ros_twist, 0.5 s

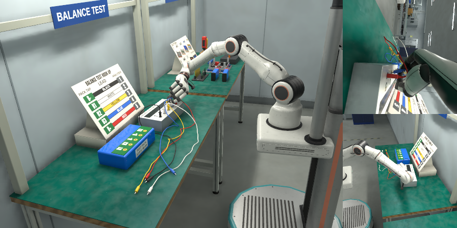R 692 -118 100, 61 58 -54, -60 78 16, 0, tips 24 58 154, 27 73 156, 9 64 89, -14 61 79, -31 60 72. Base. Camera 229 1411 756, 26 -87 -42, -96 -26 -5

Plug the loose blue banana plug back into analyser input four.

twist: {linear: {x: 0.000, y: 0.000, z: 0.000}, angular: {x: 0.00, y: 0.00, z: 0.00}}
gripper: {position: 0.000}
thumb: {thumb_x: 0.000, thumb_y: 0.000, thumb_z: 0.000}
index: {index_x: 0.000, index_y: 0.000, index_z: 0.000}
middle: {middle_x: 0.000, middle_y: 0.000, middle_z: 0.000}
ring: {ring_x: 0.000, ring_y: 0.000, ring_z: 0.000}
little: {little_x: 0.000, little_y: 0.000, little_z: 0.000}
cmd_vel: {linear: {x: 0.000, y: 0.000}, angular: {z: 0.000}}
